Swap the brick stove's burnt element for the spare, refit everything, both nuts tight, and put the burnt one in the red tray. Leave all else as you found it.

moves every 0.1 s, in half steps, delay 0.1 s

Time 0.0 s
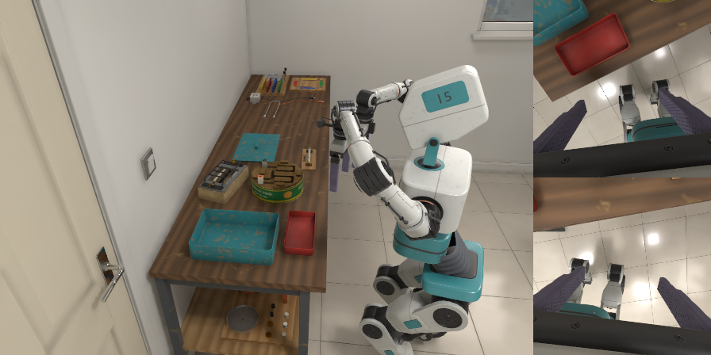C533 R589711614500600500544500590128e644657663 L557694549500600500544500590128e564643476

hold
R500496500 L500496500
R500486500e500486500 L500486500e500486500
R500472500e500470500 L500474500e500470500
R500462500e500460500 L500462500e500460500
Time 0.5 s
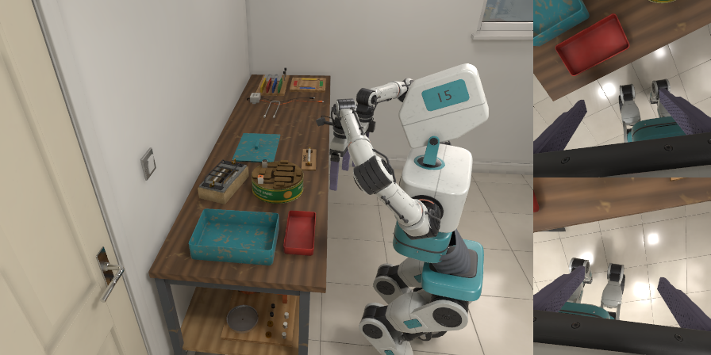C533 R589708614500600500544500590128e644656663 L557692550500600500544500590128e564642476

R500454500e499458498 L500452500e501458502
R500450500e499458498 L500450500e501458502
R500456500e500460500 L500456500e500460500
R500460500e500460500 L500460500e500460500
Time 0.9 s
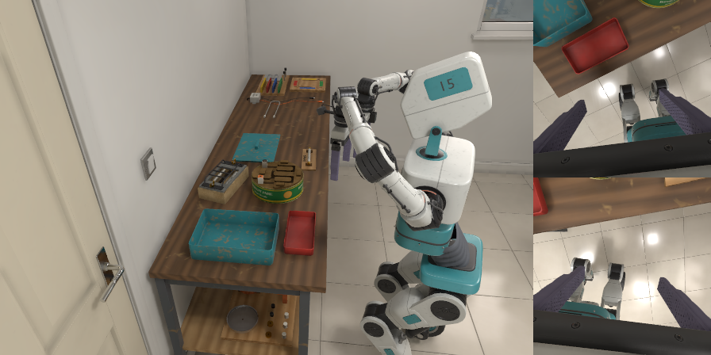C533 R589698614500600500544500590128e644646662 L557681549500600500544500590128e564632477

R500462500e500460500 L500462500e500460500
R500462500e500460500 L500462500e500460500
R500460500e500460500 L500458500e500460500
R500460500e500460500 L500460500e500460500
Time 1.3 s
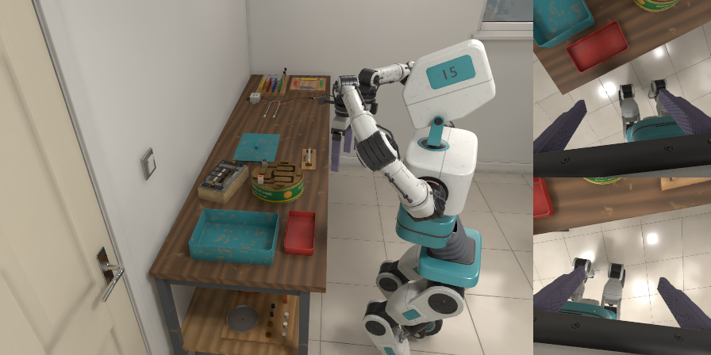C533 R589689614500600500544500590128e644637662 L557672549500600500544500590128e564623477

R500462500e500460500 L500462500e500460500
R500462500e500460500 L500462500e500460500
R500460500e500460500 L500460500e500460500
R500464500e501462502 L500466500e499462498
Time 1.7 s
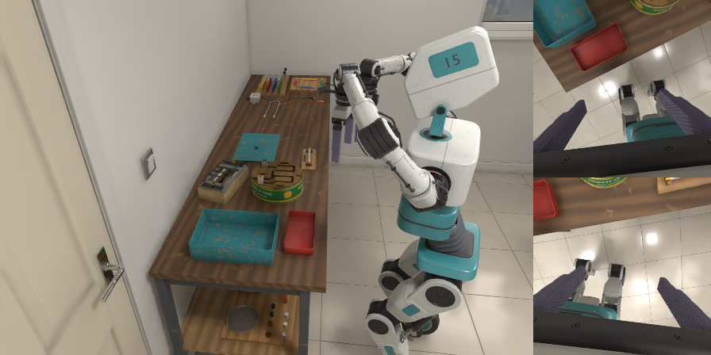C533 R589680614500600500544500590128e644628662 L557663550500600500544500590128e564614477

R500476500e501468504 L500476500e497466497
hold
hold
hold
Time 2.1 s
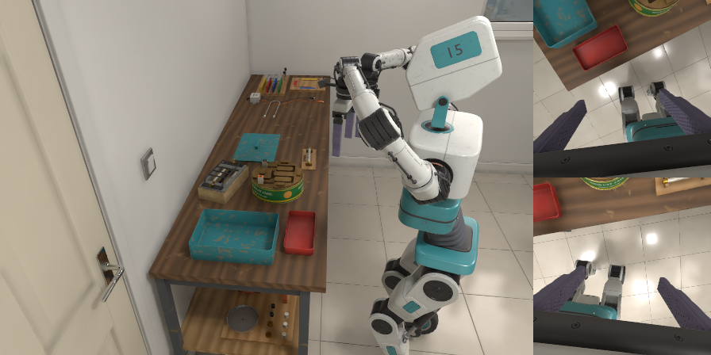C533 R589676614500600500544500590128e644622663 L557659549500600500544500590128e564608476

hold
hold
R500498500
B502500506
B507500516
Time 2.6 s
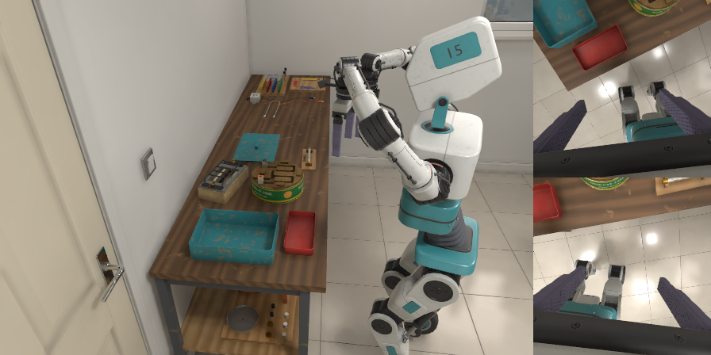C533 R589676614500600500544500590128e644622663 L557659549500600500544500590128e564608476

B512500529
B517501541
R498500499 L498500499 B521501551
B525501559
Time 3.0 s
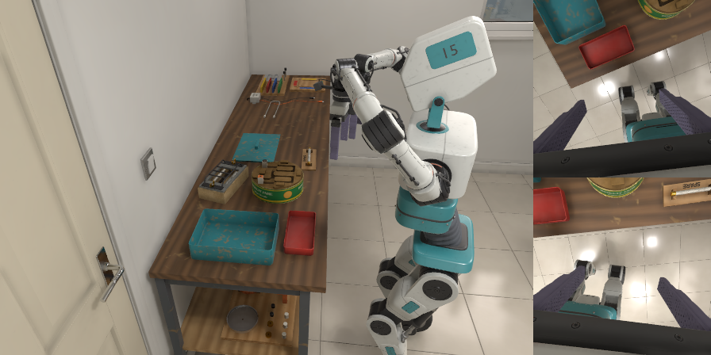C533 R579676610500600500537500593128e630622664 L552659544500600500537500593128e565608471

L499500498 B528502566
B530502571
B530502573
R499500498 B530502574
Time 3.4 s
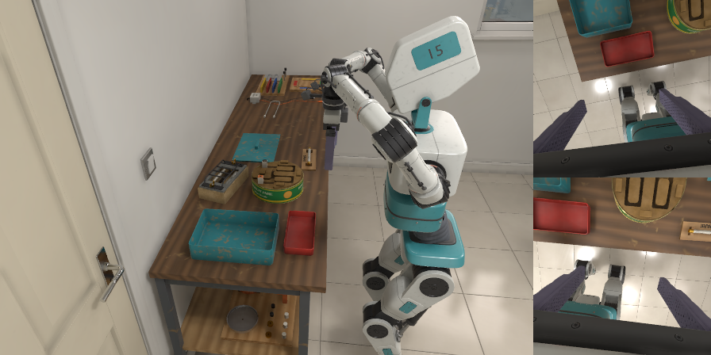C533 R555676599500600500517500598128e594622662 L542659528500600500517500599128e570608460

B530502572
B529502568
B526502563
B522501555
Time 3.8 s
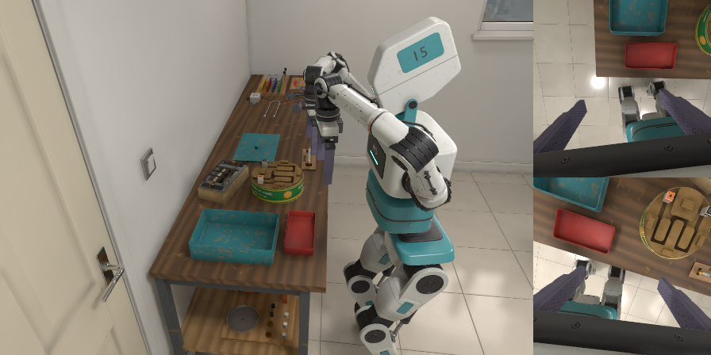C533 R532676581500600500495500600128e557622651 L536659509500600500495500600128e578608449

B519501546
B515501535
R501500502 B509500523
B504500511
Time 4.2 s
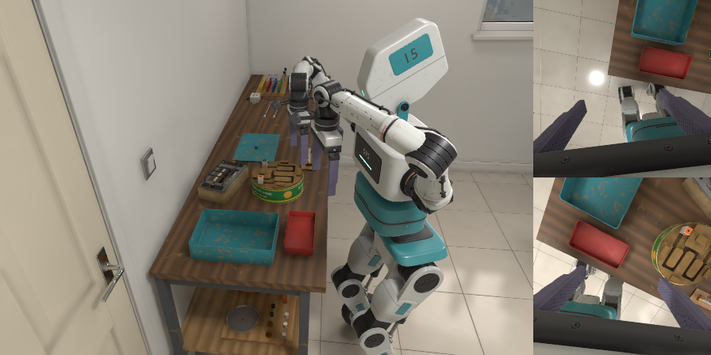C533 R520676566500600500480500598128e534622639 L534659496500600500480500598128e584608442

R504498505 L501498504
hold
hold
hold
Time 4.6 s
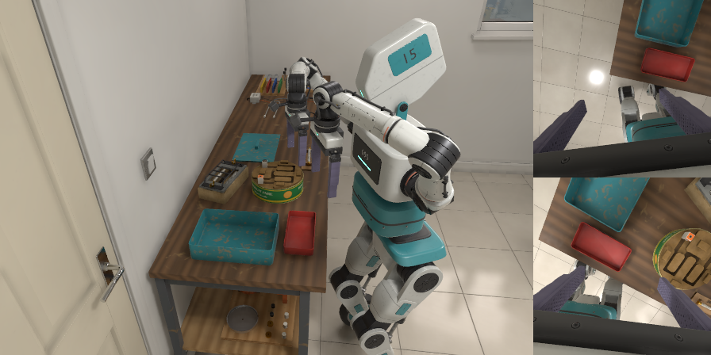C533 R519676565500600500479500598128e531622638 L534659494500600500478500598128e585608442

R490508516500510500460
R476516532500524500460
R462526553500536500460
R452532567500546500500
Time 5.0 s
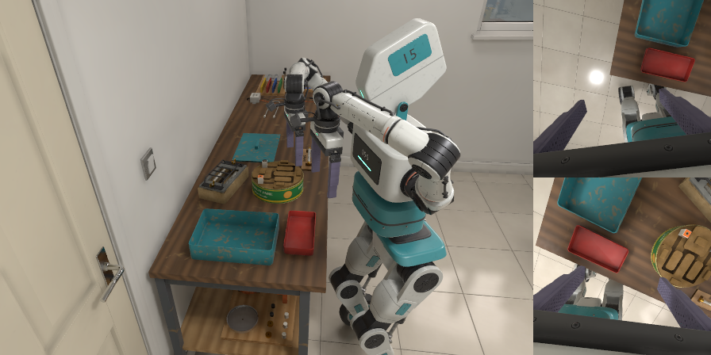C533 R516678568500600500487500599128e532624641 L534659494500600500478500598128e585608442

R448534575500552500460e520530550
R446536577500552500460e520530546
R444536576501552502460e519532542
R444536576502554501460e515532535
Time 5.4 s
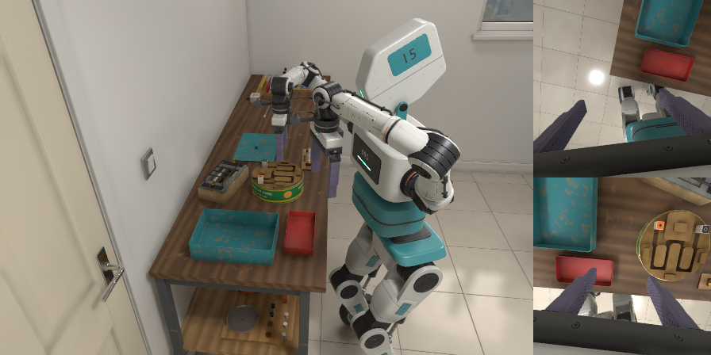C533 R505685584501600499525501597088e535631652 L534659494500600500478500598128e585608442

R446536575502554501460e514532531
R446538575502552499469e515528527
R446536575500552500500e513526523
R446534575501552502500e510524520
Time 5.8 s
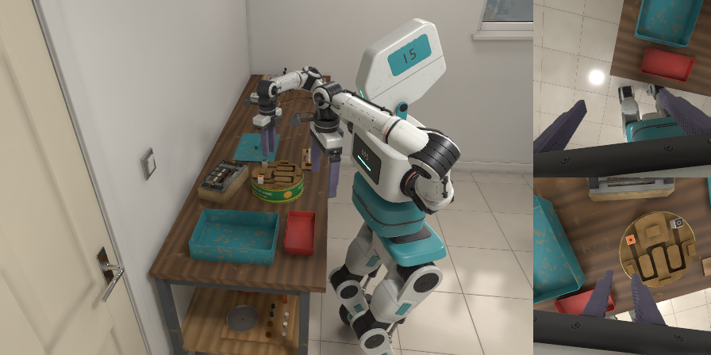C533 R493694601501600500562500578030e539638659 L533659494500600500478500598128e585608442

R446536575502552501500e507522515
R446536575502552501500e503518510
R444536576501552502500e500516506
R446536575501552502500e497514503
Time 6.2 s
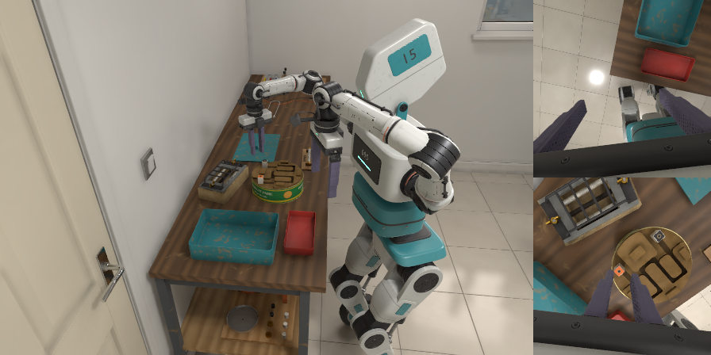C533 R481702618501600500588499547030e540643663 L533659494500600500478500598128e585608442

R446536575501554502500e491512499
R446536575501554502500
R446536575502552501500
R445536573502550501500
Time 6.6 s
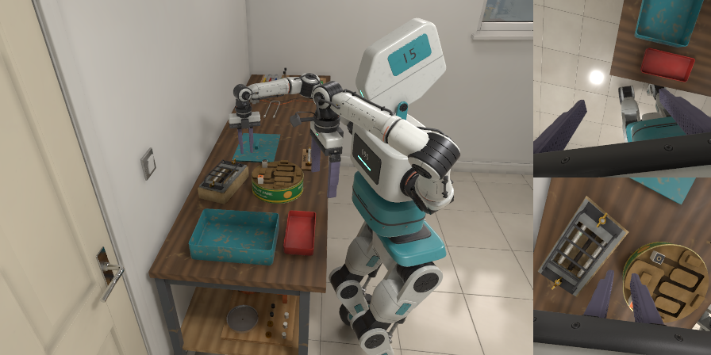C533 R469710636501600499600500507030e538646662 L534659494500600500478500598128e585608442

R446534571501548502500
R451532565501546502500
R462524547501536502500
R473514529501522502500
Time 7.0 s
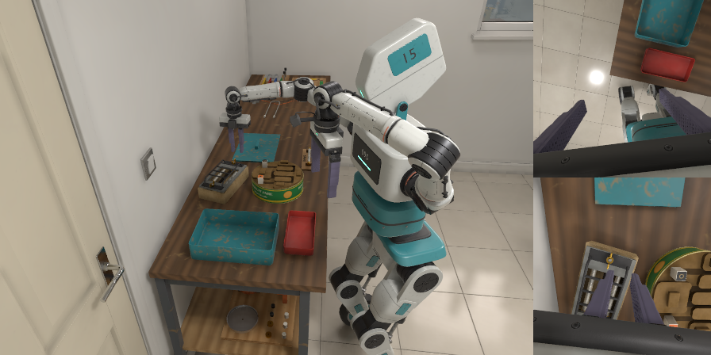C533 R457718652501600500595499469030e532649658 L533659494500600500478500598128e585608442

R486506515502510501500
hold
hold
hold
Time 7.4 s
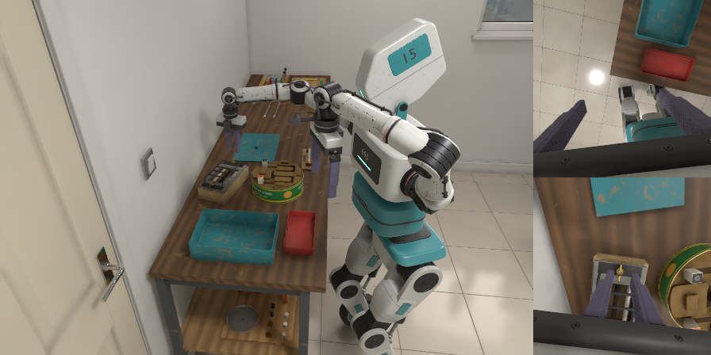C533 R454720656500600500591500459030e529651655 L533659494500600500478500598128e585608442

R495514497
R492528494498498501500
R492538494498496501500
R494542495
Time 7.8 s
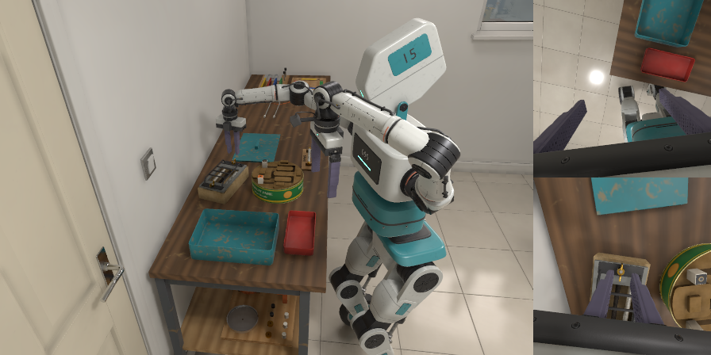C533 R453723656500600500592500460030e528652654 L534659494500600500478500598128e585608442

R497534497
R499524498
R500518500
R501516502
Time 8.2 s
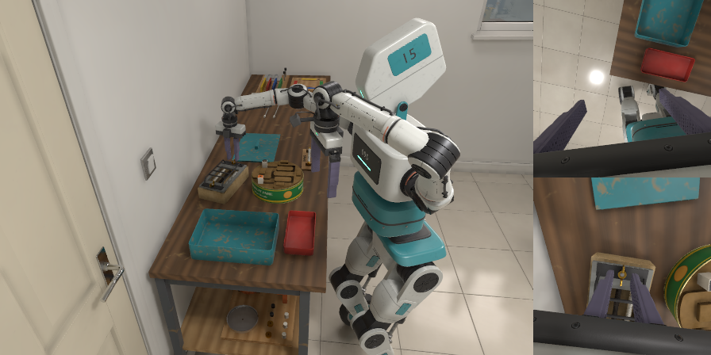C533 R452730655500600500592500461030e527655654 L533659494500600500478500598128e585608442

R500510500
hold
hold
R500500500500500500470
